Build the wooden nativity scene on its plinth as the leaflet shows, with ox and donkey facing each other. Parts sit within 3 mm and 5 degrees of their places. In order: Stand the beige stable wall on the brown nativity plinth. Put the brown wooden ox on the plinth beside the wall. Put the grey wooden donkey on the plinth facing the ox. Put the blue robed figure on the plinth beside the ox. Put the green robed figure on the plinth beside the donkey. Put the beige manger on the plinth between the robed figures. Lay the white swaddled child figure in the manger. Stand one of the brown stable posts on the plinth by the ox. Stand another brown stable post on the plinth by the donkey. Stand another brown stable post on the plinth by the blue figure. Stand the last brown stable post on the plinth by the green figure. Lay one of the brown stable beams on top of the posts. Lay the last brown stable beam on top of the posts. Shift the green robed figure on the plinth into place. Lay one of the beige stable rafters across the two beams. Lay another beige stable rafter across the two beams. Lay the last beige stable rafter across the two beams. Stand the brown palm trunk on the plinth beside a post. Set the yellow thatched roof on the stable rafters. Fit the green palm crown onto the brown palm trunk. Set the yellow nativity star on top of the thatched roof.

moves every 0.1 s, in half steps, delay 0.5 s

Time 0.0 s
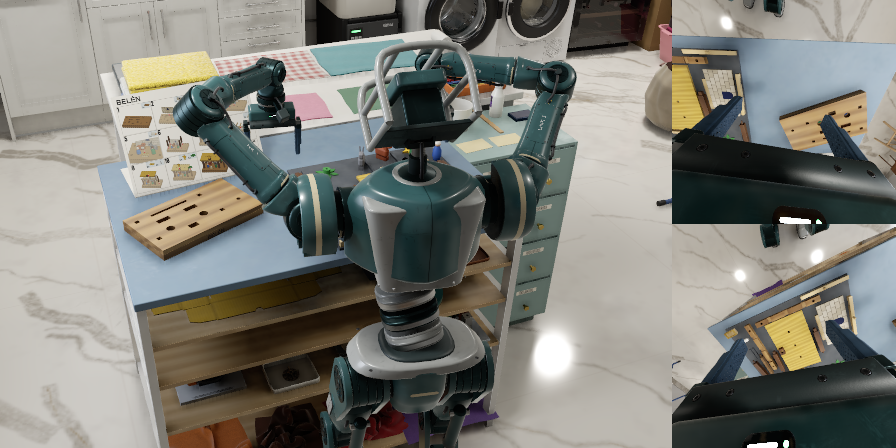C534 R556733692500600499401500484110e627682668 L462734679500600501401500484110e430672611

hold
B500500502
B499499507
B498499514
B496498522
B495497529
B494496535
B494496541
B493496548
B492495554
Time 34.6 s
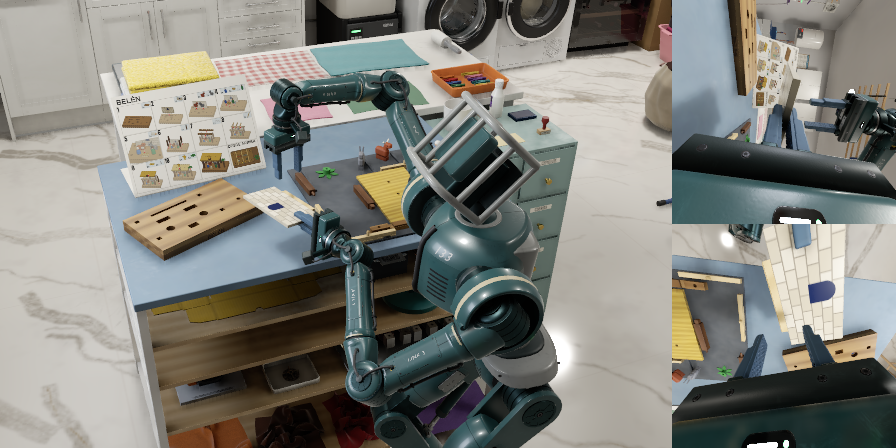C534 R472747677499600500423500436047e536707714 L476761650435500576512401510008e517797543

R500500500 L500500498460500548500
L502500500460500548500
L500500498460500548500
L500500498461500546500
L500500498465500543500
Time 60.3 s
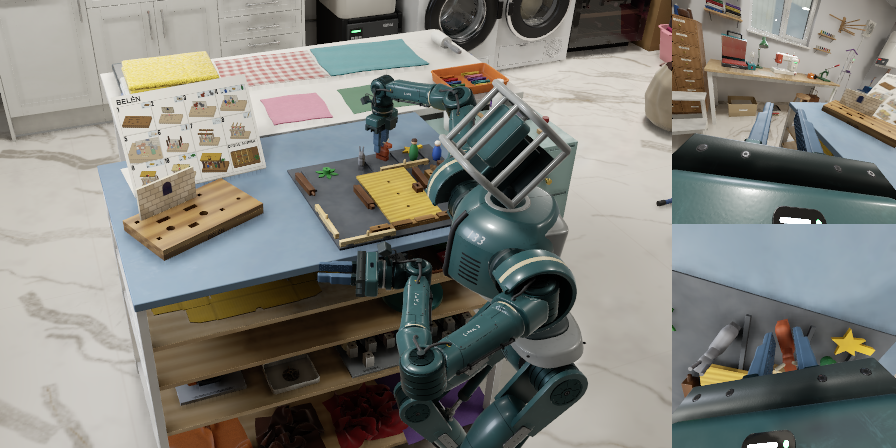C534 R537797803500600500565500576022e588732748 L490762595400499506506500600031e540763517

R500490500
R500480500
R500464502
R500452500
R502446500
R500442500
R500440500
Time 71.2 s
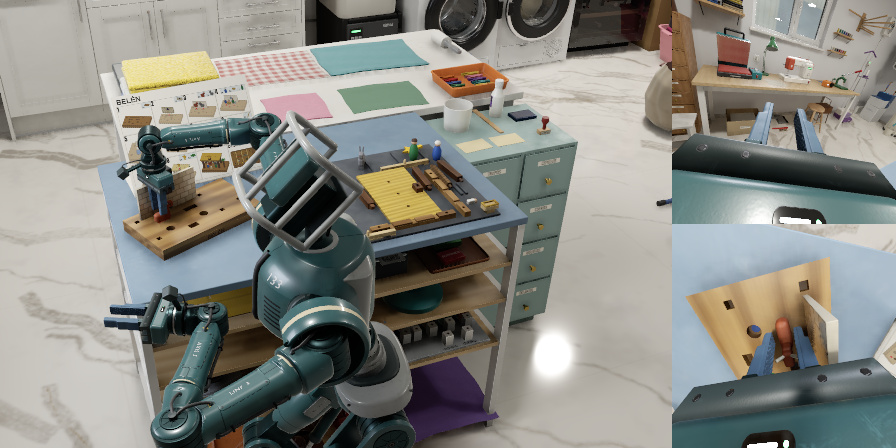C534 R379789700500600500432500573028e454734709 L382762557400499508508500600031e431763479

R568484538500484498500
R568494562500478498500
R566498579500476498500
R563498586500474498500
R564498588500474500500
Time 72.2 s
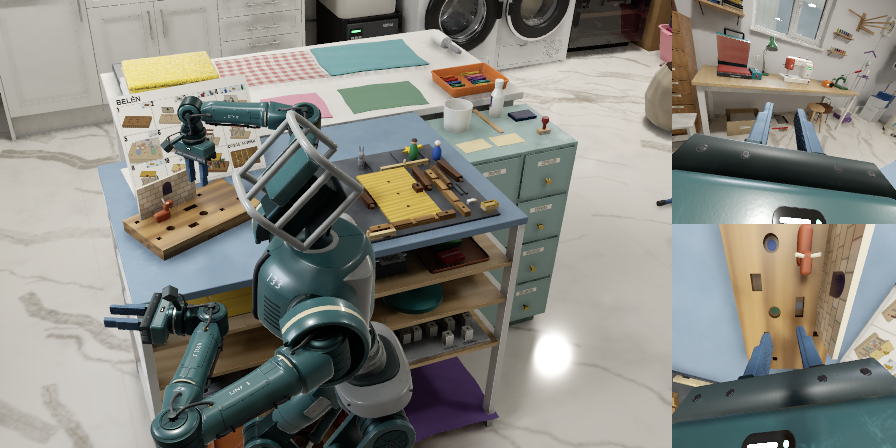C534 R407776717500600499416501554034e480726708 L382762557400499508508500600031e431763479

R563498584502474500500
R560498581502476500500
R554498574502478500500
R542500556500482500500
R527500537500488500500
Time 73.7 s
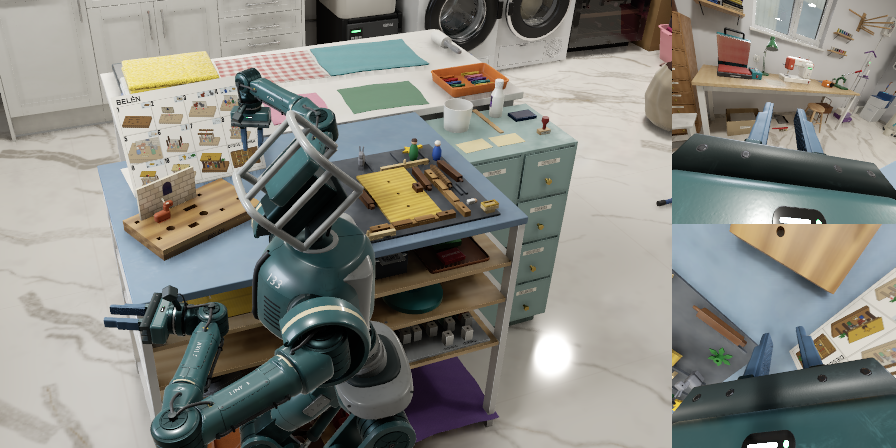C534 R439775761500600500401501511034e490729707 L382762557400500508508500600031e431763479

B449494499
B444494498
B439494498
B436493498
B434493499
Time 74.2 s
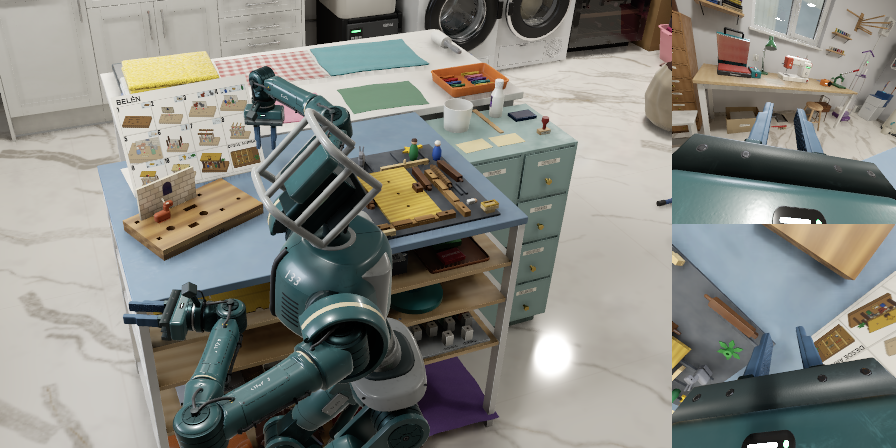C534 R454775765501600500401501511034e505729712 L396762562400500508508500600031e445763483

B434493499
B435494498
B438494498
B444494498
B450494499
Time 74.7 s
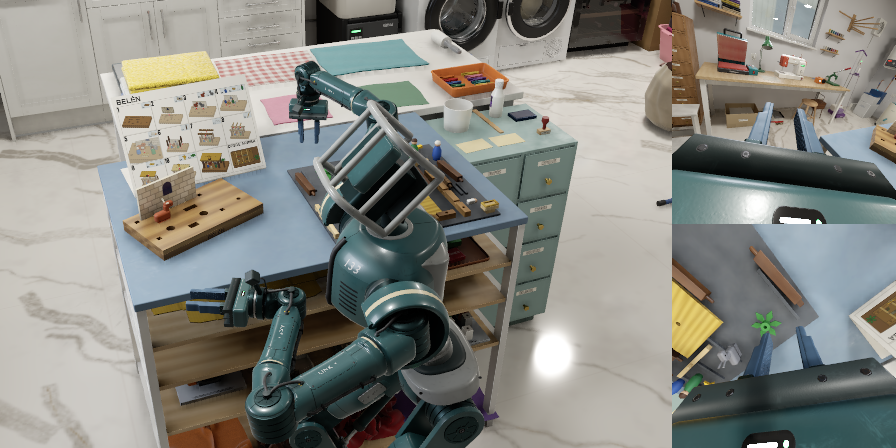C534 R488775776500600500401500512034e538729721 L428762573400499508508500600031e477763494

B457495499
B466497499
B475498499
B485498500
hold
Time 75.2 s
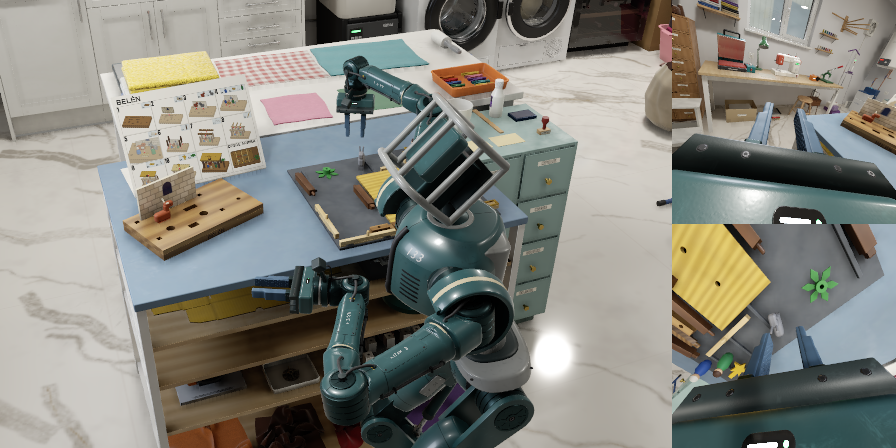C534 R520775785500600500401500512034e571729731 L460762583400499509509500600031e508763503

hold
hold
hold
hold
hold
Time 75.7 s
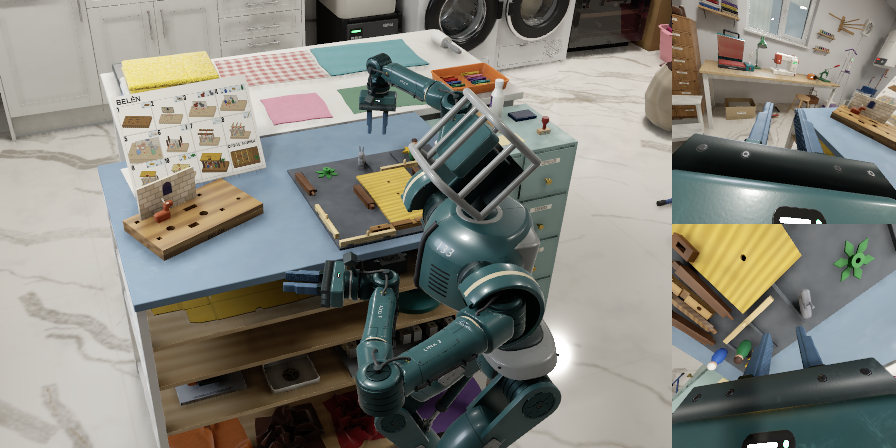C534 R532775789500600500401500513034e583729734 L472762586400499509509500600031e520763507

hold
R494504501
R486508503
R476512503
R470516505500498500500
R466520506
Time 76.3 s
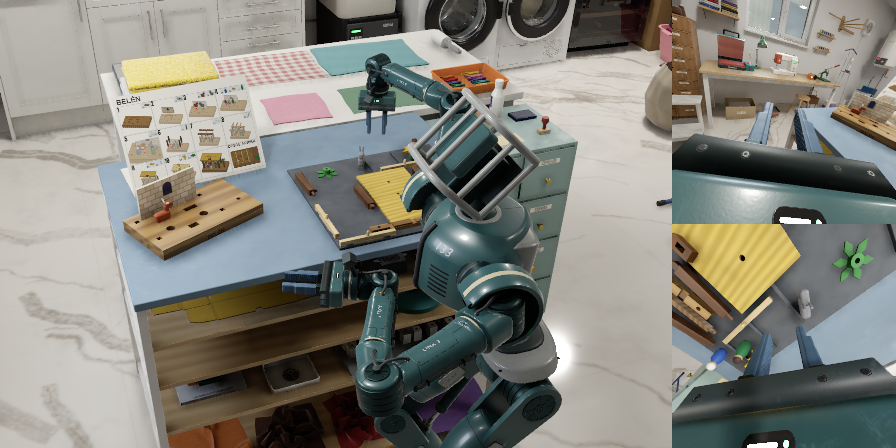C534 R532775789500600500401500513034e582729734 L471762586400499509509500600031e519763507

R466520506
R474514504
R484508502
R492504500500498502500
hold
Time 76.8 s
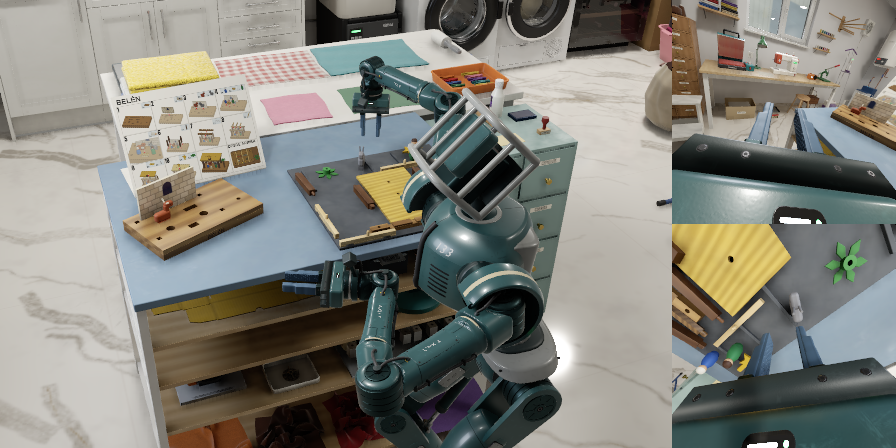C534 R526778790501600499401501512034e577731736 L471762586400499509509500600031e519763507

hold
hold
hold
hold
hold
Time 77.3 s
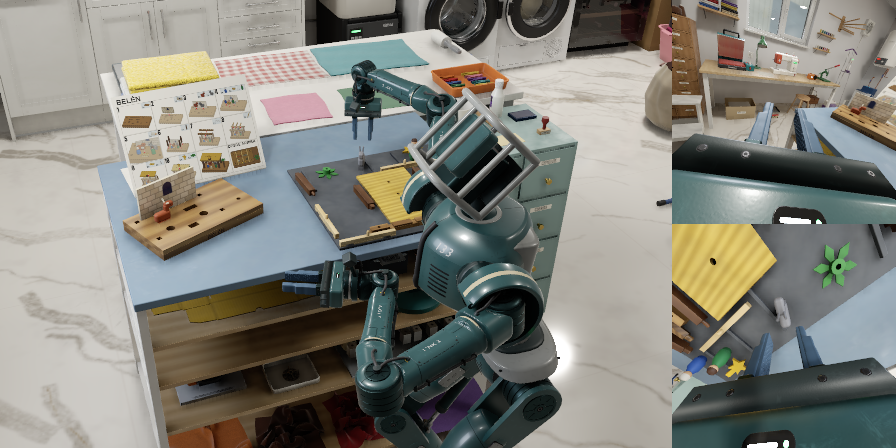C534 R521781790500600499401500511034e574733737 L471762586400499509509500600031e519763507

hold
R500510500
R500520500
R498534500502500500500
R498544499
R500548498
R500544500
R500536500
R500526500
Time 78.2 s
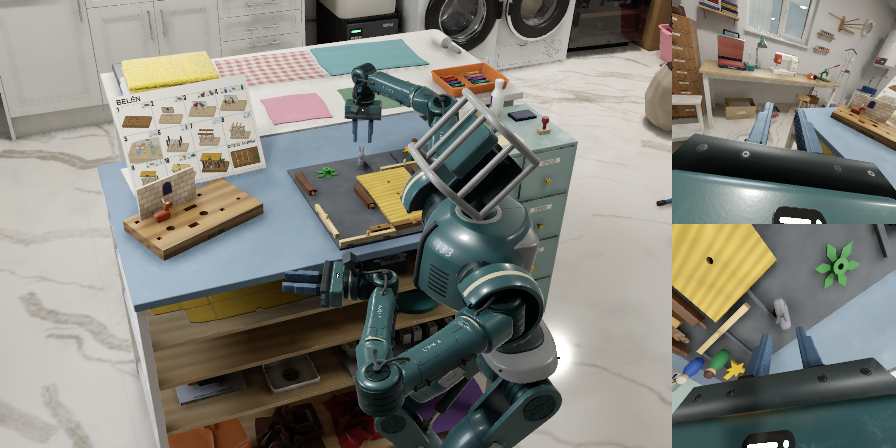C534 R521784790500600500401500511034e574733737 L471762586400499509509500600031e519763507

R500516500
R500510500
hold
R500502500
hold
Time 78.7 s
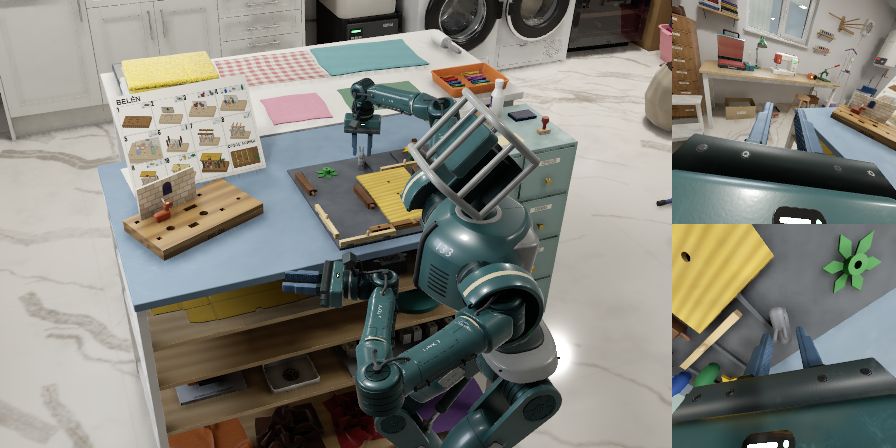C534 R521795790500600500401500511034e575735737 L471762586400499509509500600031e519763507

hold
R500500500500500498466
hold
R500500500500500500500
hold
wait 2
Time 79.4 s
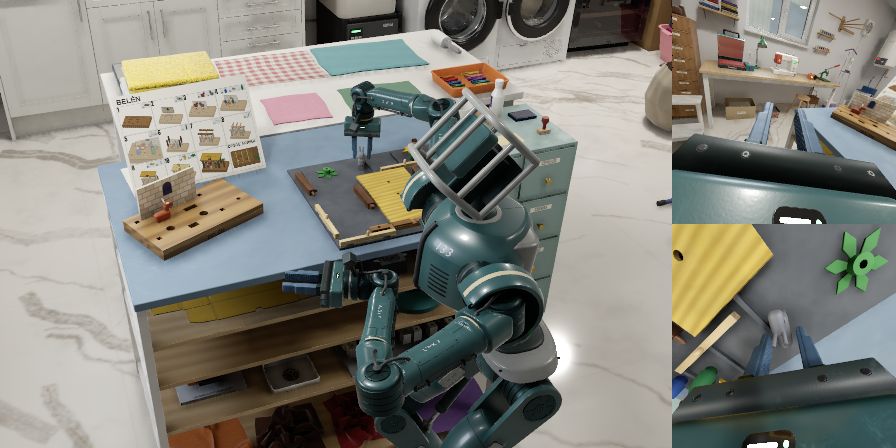C534 R521797790500600500401500511034e575736738 L471762586400499509509500600031e519763507

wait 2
R500490500
R500480498
R496466491500504500500
R490456482500512500500
R479452464500522500500
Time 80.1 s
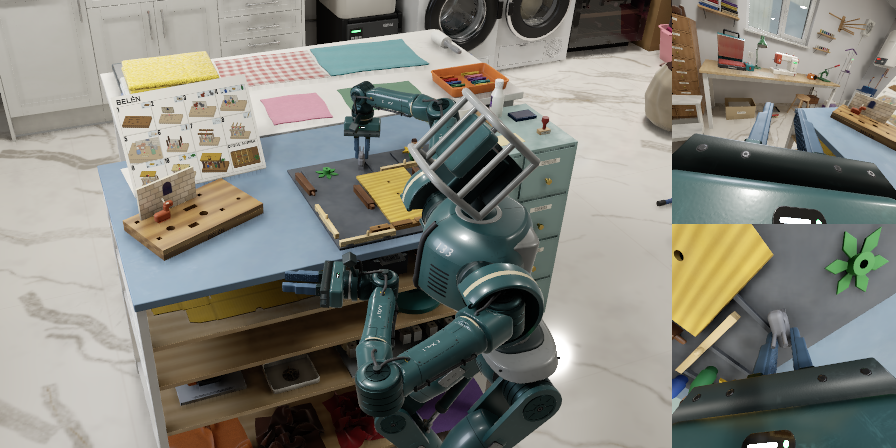C534 R521797790500600500401500511019e575736738 L471762586400499509509500600031e519763507

R467454444500532500500e507484494
R459454431500538500500
R456454424498542500500
R455456422498542500500
R454456425500542502500
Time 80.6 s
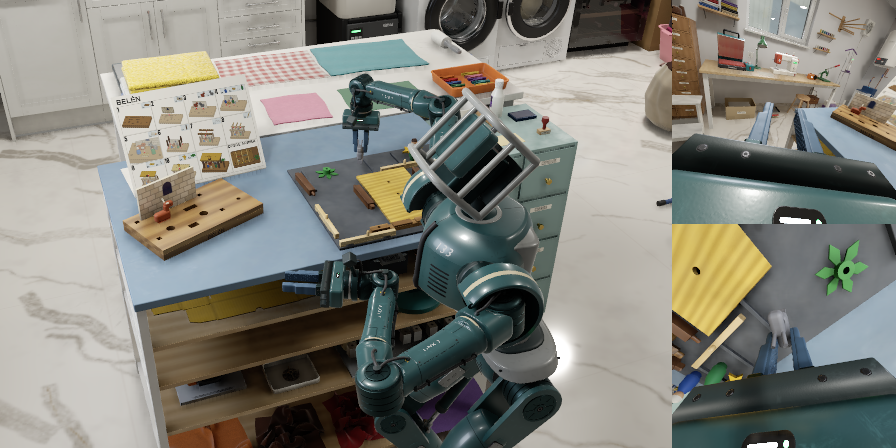C534 R519788786500600500402500520019e576732736 L471762586400499509509500600031e519763507

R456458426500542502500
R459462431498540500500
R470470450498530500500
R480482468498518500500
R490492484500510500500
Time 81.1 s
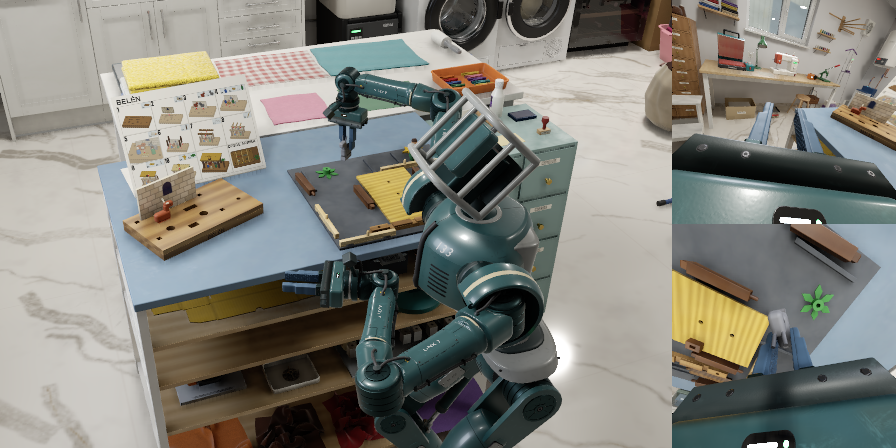C534 R507775765501600501417500555019e575727735 L471762586400499509509500600031e519763507

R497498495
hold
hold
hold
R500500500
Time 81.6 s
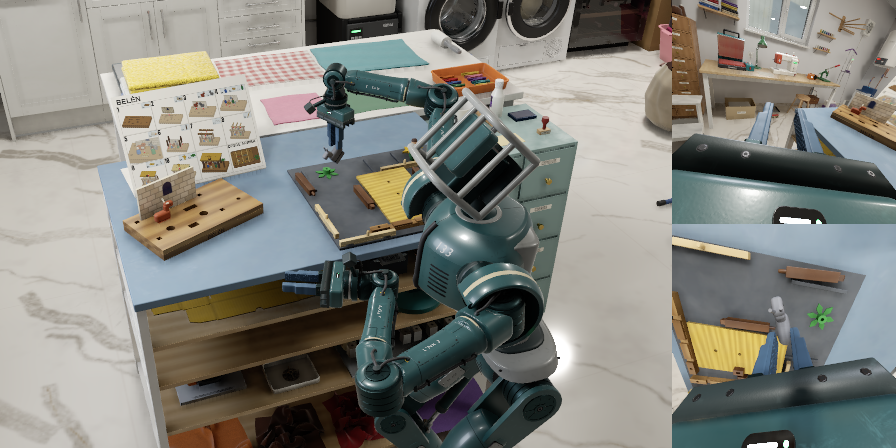C534 R500768753500600500432500573009e572724734 L471762586400499509509500600031e519763507

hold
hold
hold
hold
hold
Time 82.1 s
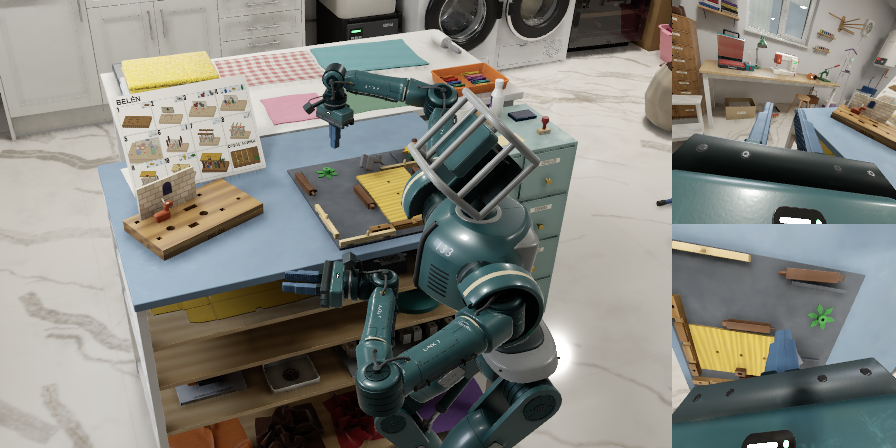C534 R500768753501600500433500574000e572724734 L471762586400499509509500600031e519763507

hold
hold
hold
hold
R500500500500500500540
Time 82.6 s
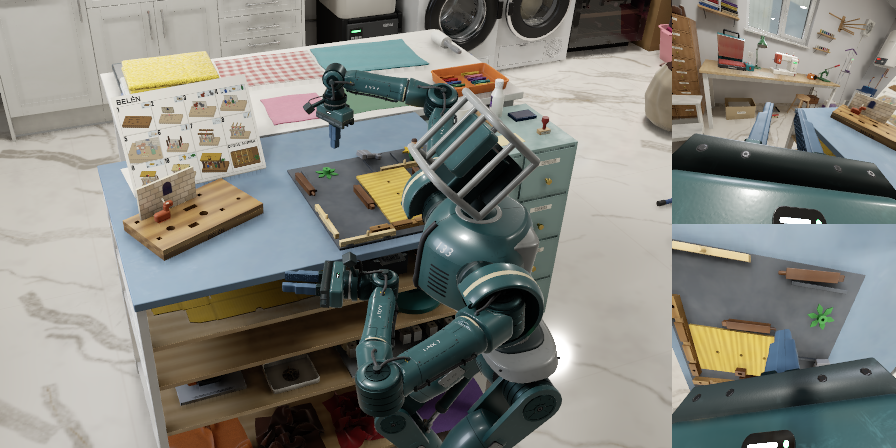C534 R500768753501600500433500574000e572724734 L471762586400499509509500600031e519763507

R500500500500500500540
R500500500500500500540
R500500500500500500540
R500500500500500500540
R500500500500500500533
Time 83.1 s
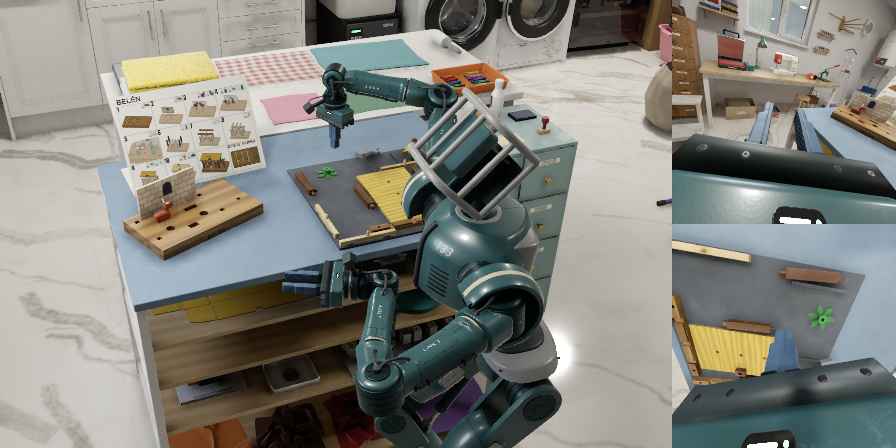C534 R500768753501600500433500574000e572724734 L471762586400499509509500600031e519763507

hold
hold
hold
hold
hold
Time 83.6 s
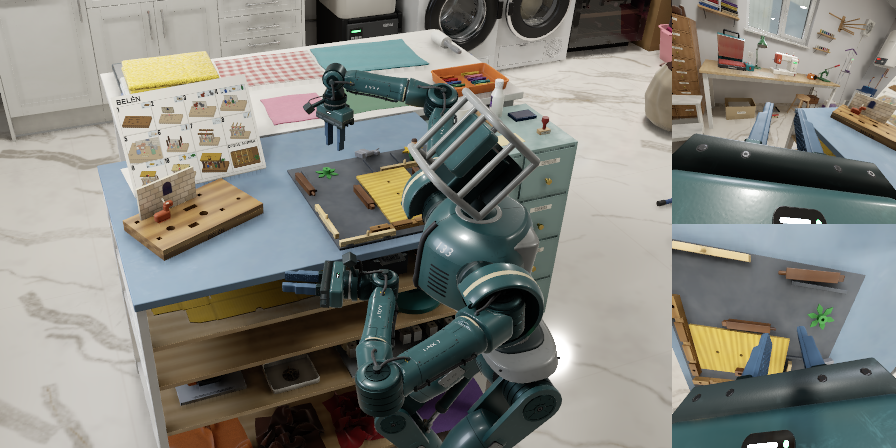C534 R500768753501600500433500574046e572724734 L471762586400499509509500600031e519763507

hold
R504504507498510500500
R508508517498520500494
R515514531497534503500
R520518541495548505500
R523522548493556506500
R523524554493558506500
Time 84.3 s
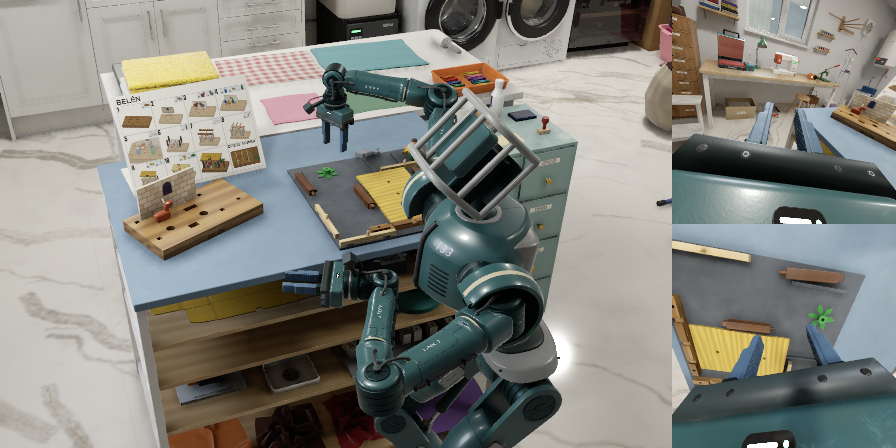C534 R500769754501600500435500576061e572724734 L471762586400499509509500600031e519763507

R520524559496558507500
R518522561496560507500
R519522565496560507500
R518522570497558507500
R519522572500558508500
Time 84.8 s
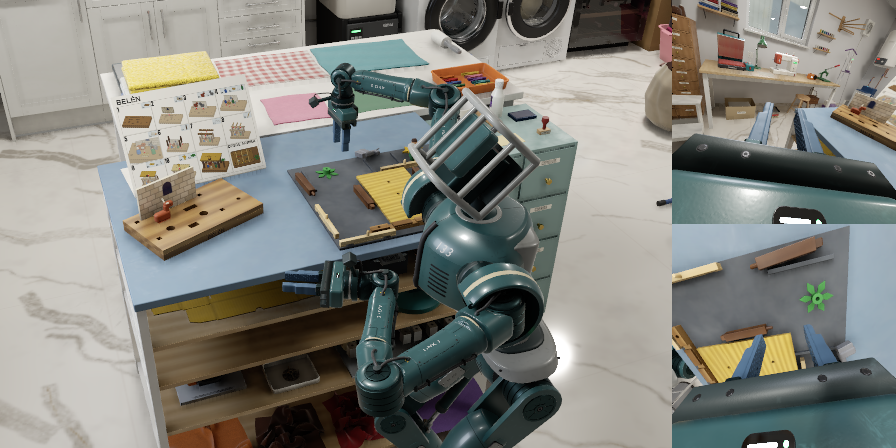C534 R505774765496600495474503596055e575724734 L471762586400499509509500600031e519763507

R520522576500560508500
R522522579500560508500
R523522581502558508500
R525520582504556507500
R524518577503552505500
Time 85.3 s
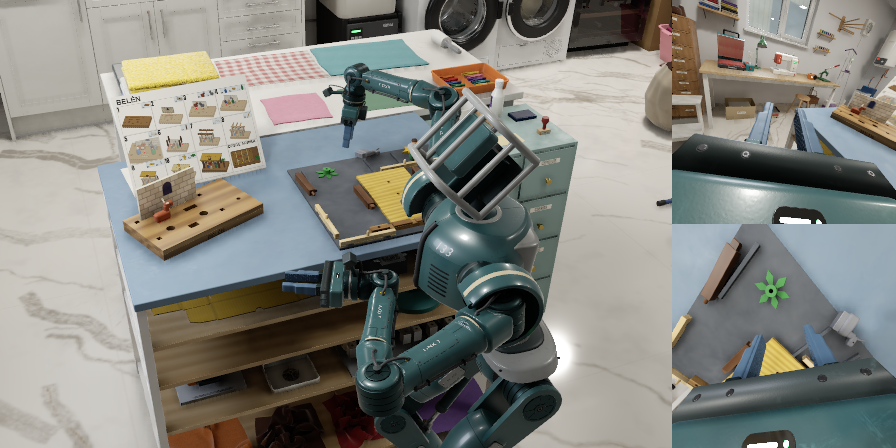C534 R510779782487599496524507597055e574726735 L471762586400499509509500600031e519763507

R518514559503540505500
R511510539503526503500
R506504519
hold
hold
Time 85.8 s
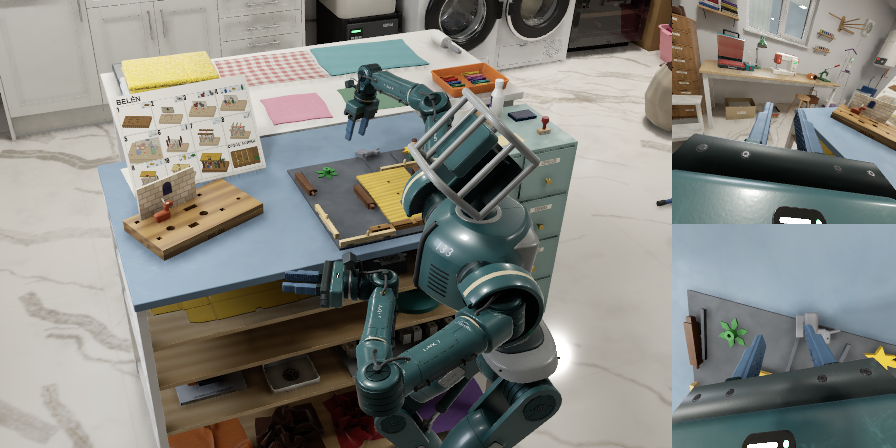C534 R516785804480598506571510570055e570731737 L471762586400499509509500600031e519763507

R500500500500500500500
R500500500
hold
hold
hold
hold
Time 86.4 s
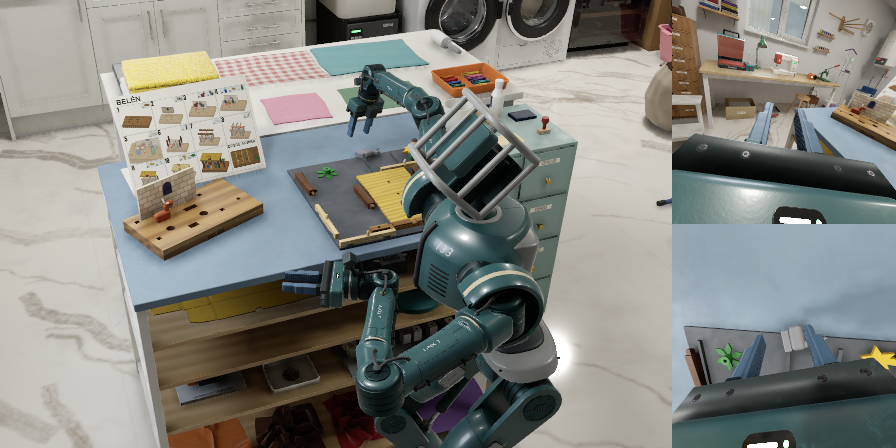C534 R519787811479597511581511557055e565735738 L471762586400499509509500600031e519763507

hold
R501504498503498497500
R505510495505498497500
R508516490509496496500
R511522487513492493500
R510520489511494493500
R506512492507496496500
R503506495503498497500
hold
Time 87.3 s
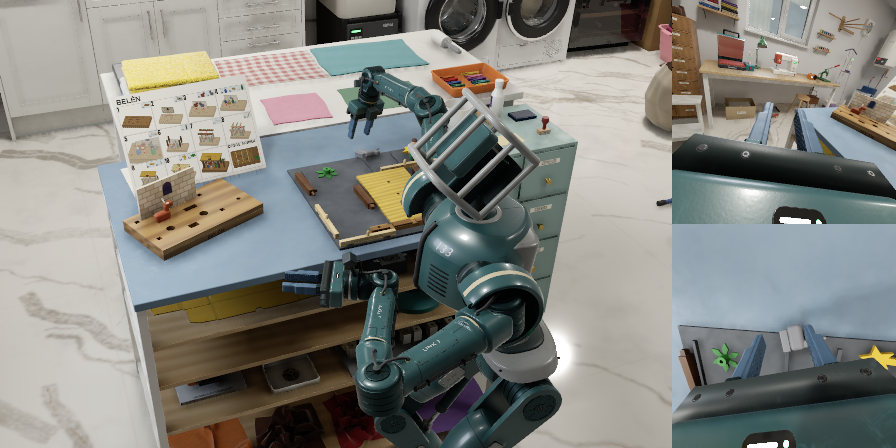C534 R519788810481597514581508558055e567734738 L471762586400499509509500600031e519763507

hold
hold
hold
hold
hold
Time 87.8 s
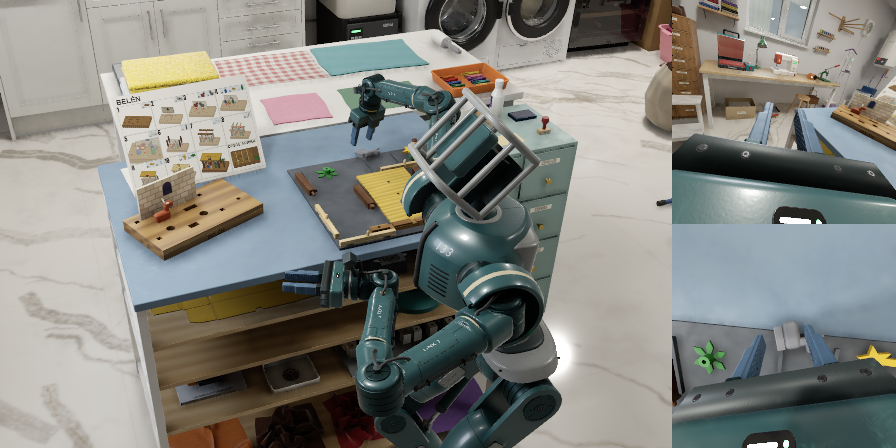C534 R521792808485597520578500562055e573730736 L471762586400499509509500600031e519763507

hold
R500506502505500503500
R500512502508502508500
R500520502511502510500
R500528502510502508500e526506496
R500530500507502504500
R500528500
R500524500
R498518500
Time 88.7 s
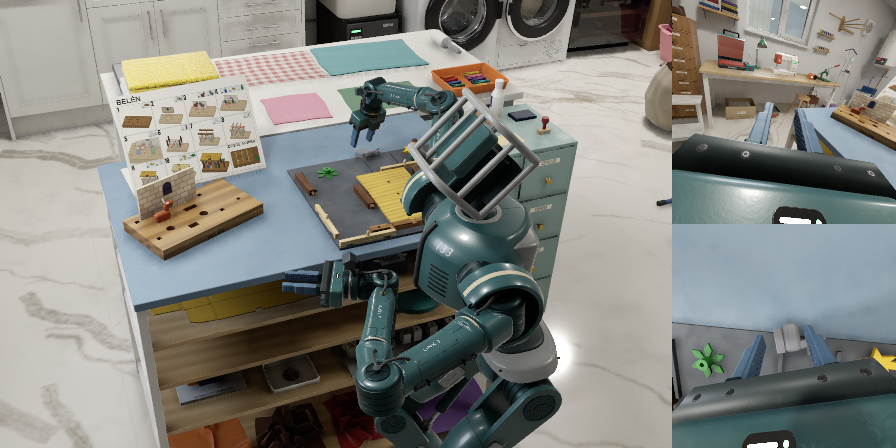C534 R521795808480595525579500561055e577729735 L471762586400499509509500600031e519763507

R500512500
R500508500
R500504500
hold
hold
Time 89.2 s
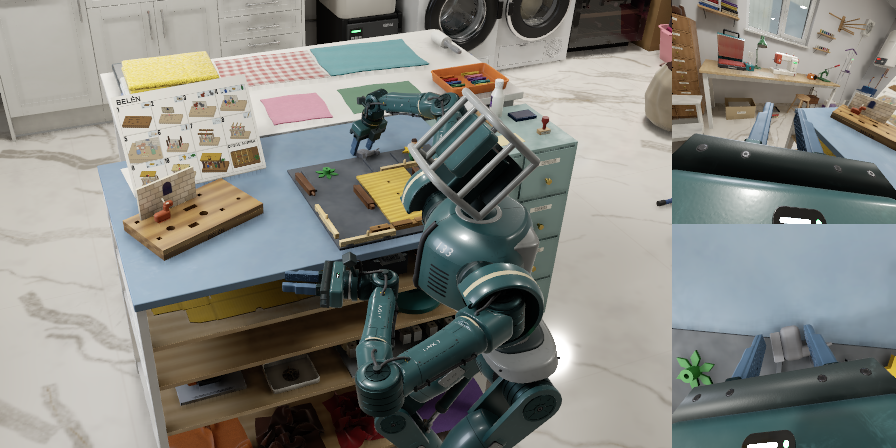C534 R521801808478594528580500561055e578731736 L471762586400499509509500600031e519763507

R500500500500500500460
R500500500500500500460
R500500500500500500460
R500500500500500500460
R500500500500500500490
R500500500500500500490
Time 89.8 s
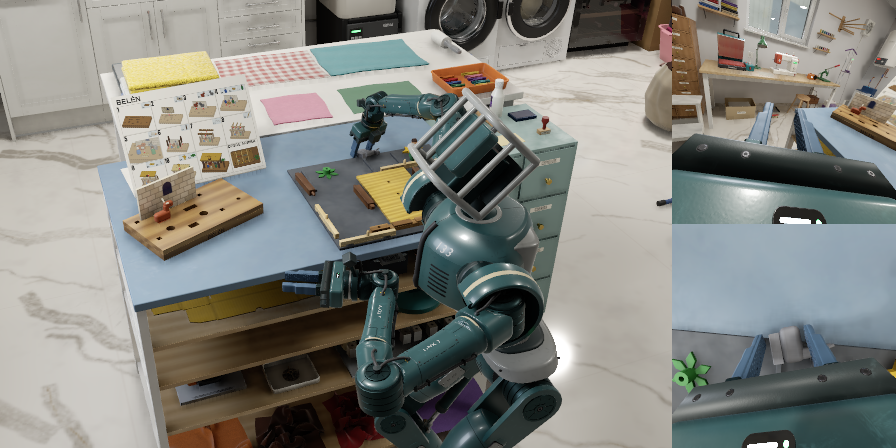C534 R521803808479594528579500561055e578732736 L471762586400499509509500600031e519763507

R500500500500500500490
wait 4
R500490500
R500480498
R496470491500504502500
R489468478502512501500
R476472456504524501500
R465482438504534501500
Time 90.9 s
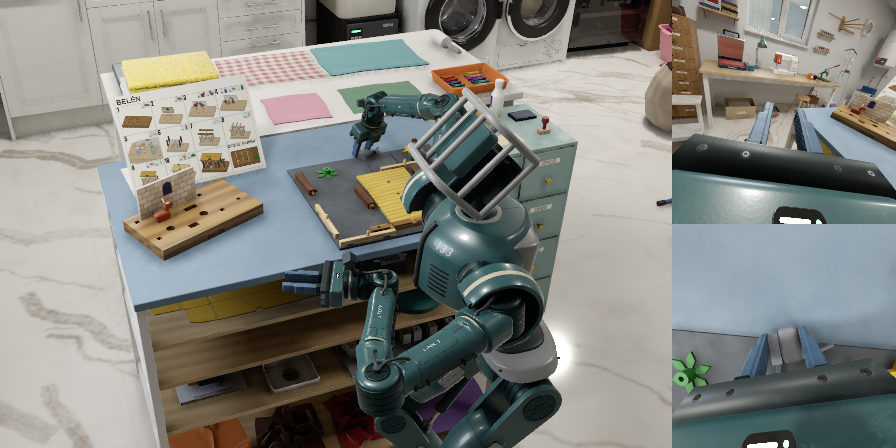C534 R521803808479594528579500561041e578732736 L471762586400499509509500600031e519763507

R460490423504540501500
R460494415505544503500e467438471
R461494411507546503500e458442471
R464494408507546503500
R468496407504544501500
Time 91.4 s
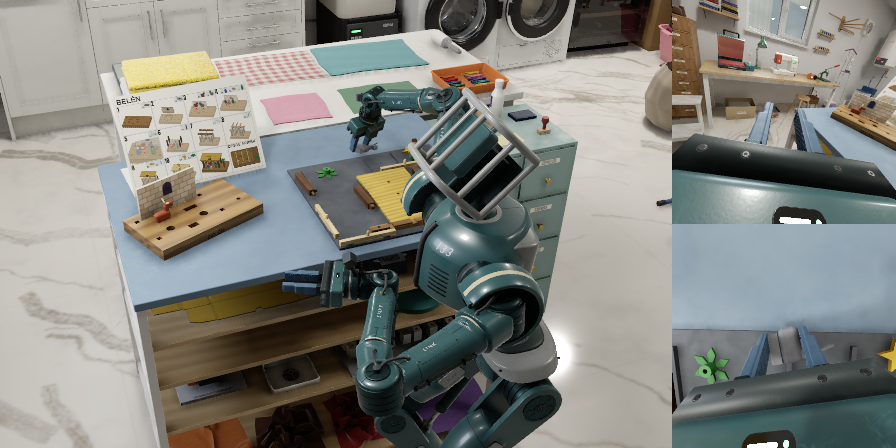C534 R518796803481593532585500553041e579725733 L471762586400499509509500600031e519763507

R470496406504544501500
R472496406506544501500e451480483
R474496405506542499500e459496493
R477498409504540499500e464510504
R480498414504536499500e467516510
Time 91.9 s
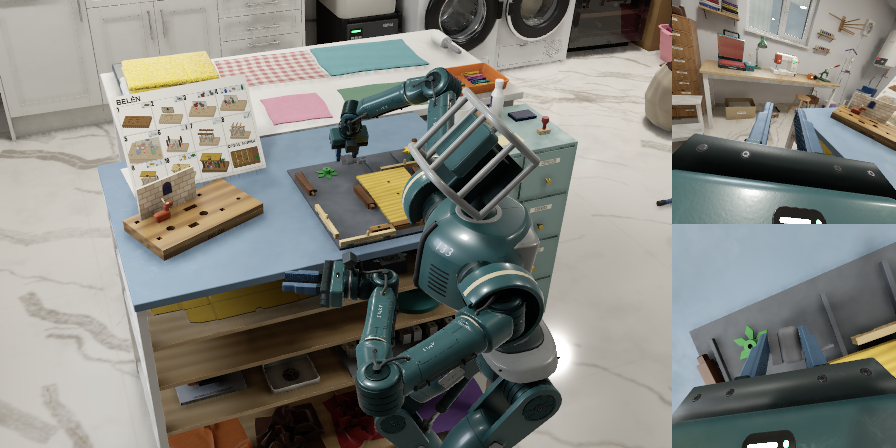C534 R508794780495590543599499515041e569707725 L471762586400499509509500600031e519763507

R485496436502528500500
R492498457502518500500
R495500479500510500500
hold
hold
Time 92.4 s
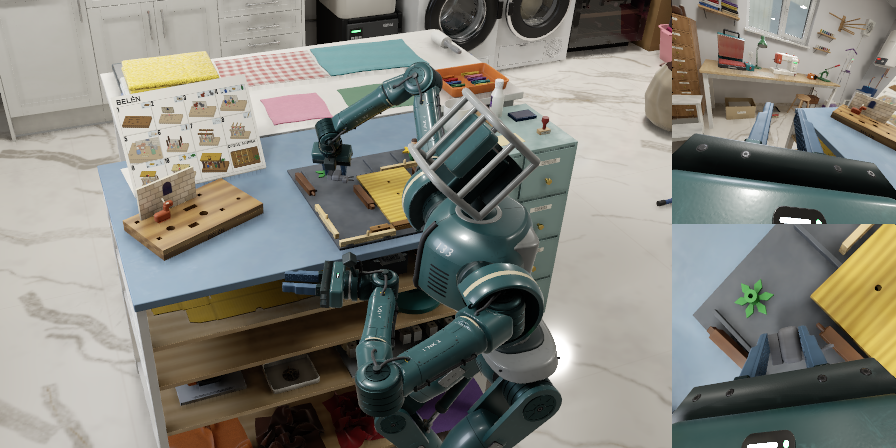C534 R500793751515587546596499472041e554704721 L471762586400500509509500600031e519763507

hold
R500506502501498498500
R500514502
R500524502501498498500
R500530502501498498500
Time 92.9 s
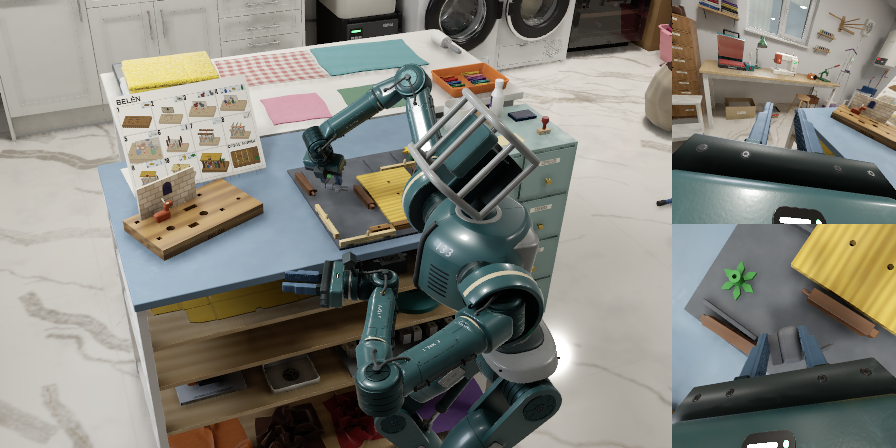C534 R498792743521587545592499461041e550704721 L471762586400499509509500600031e519763507

R500530500502498500500
R500526500
R500518500
R500512500
R500506500
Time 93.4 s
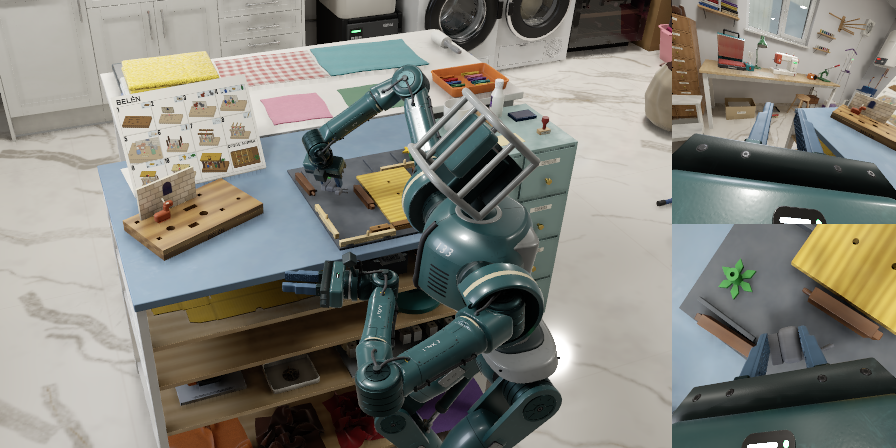C534 R498795744522586546592497462041e549705721 L471762586400499509509500600031e519763507

hold
hold
hold
R500502500
hold
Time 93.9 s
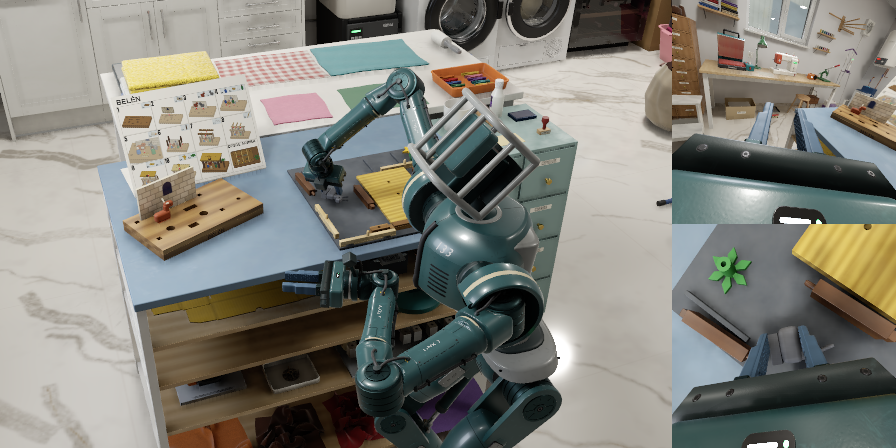C534 R498801744521586547593497463041e546708723 L471762586400499509509500600031e519763507

R498504499
R498504499
R500504500
R500504500
R500506500
R500500500
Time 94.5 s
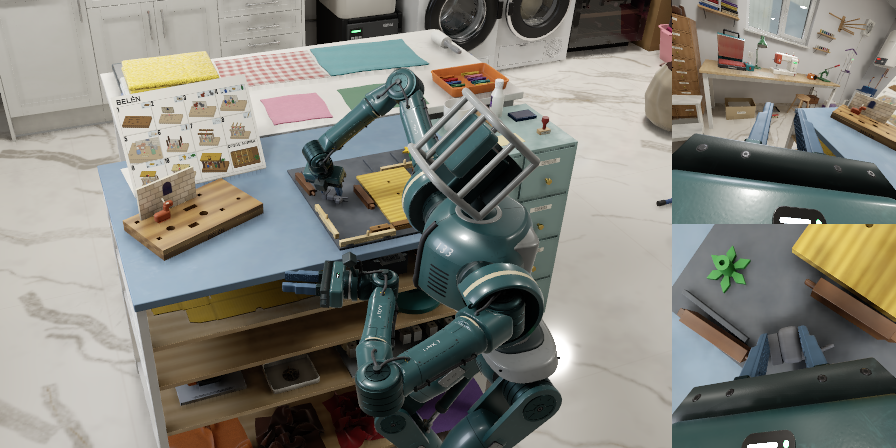C534 R498802744521586547593498463041e545708723 L471762586400499509509500600031e519763507

hold
hold
hold
hold
hold
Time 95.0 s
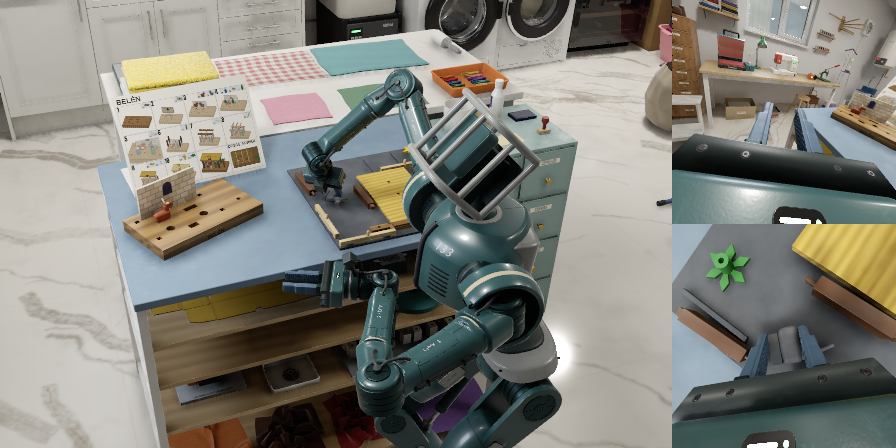C534 R498803744521585548593498462041e545709723 L471762586400499509509500600031e519763507

R500500500500500500516
hold
hold
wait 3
R499494496
R496484493
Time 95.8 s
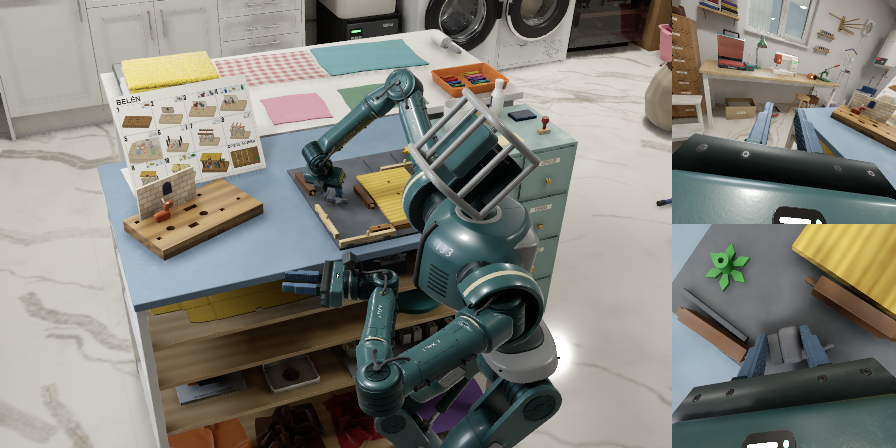C534 R498803744521586547593498463054e545709723 L471762586400499509509500600031e519763507

R493474487
R492470483
R494474485500502498500
R495480489
R497490495500500500500
hold
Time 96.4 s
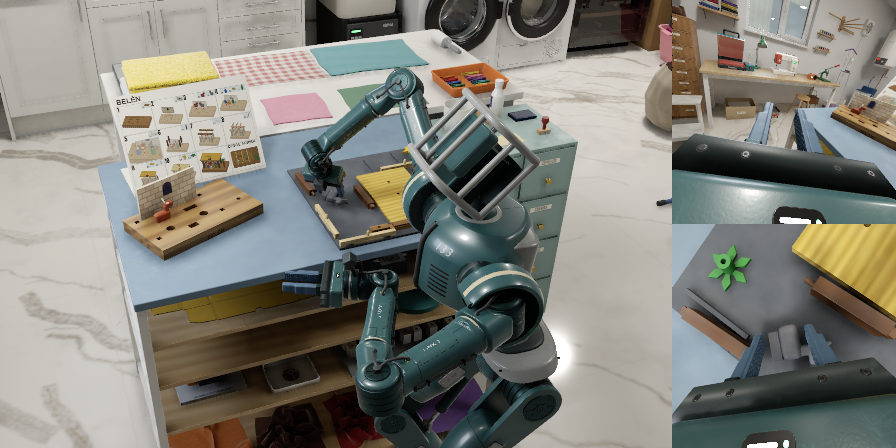C534 R497800742521586547593498463057e546707722 L471762586400499509509500600031e519763507

hold
hold
hold
hold
hold
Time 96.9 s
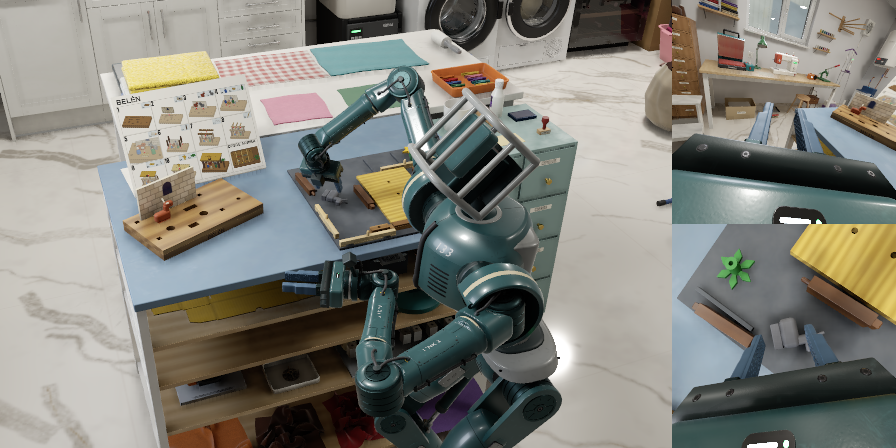C534 R496795740522586547593497462057e546705721 L471762586400499509509500600031e519763507

hold
R500492500
R500484500500500500506
R496474501498496500500
R492470500498488500500
R484480500494472501500
R475492498490458500500
R470504495487446499500
R469510491485440499500
R472512486485438499500
